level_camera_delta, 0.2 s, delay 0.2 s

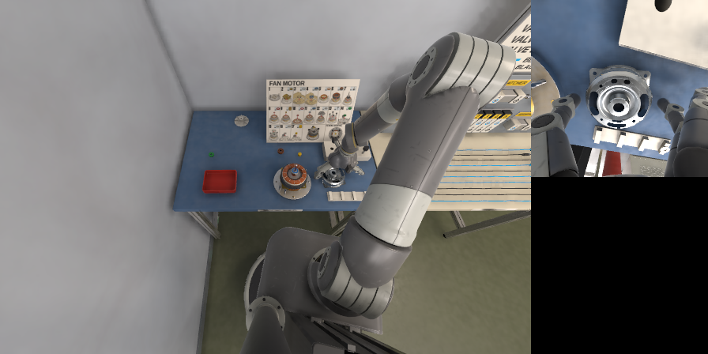R 318 842 469, 0 100 0, 98 0 19, 134, tips 0 -80 176, 30 122 160, 0 78 178, -30 125 157. Base. Camera 873, 0 88 47, 100 0 0

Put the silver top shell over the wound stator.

R500500500500500500476t500512500i500504496m500487500r500501500
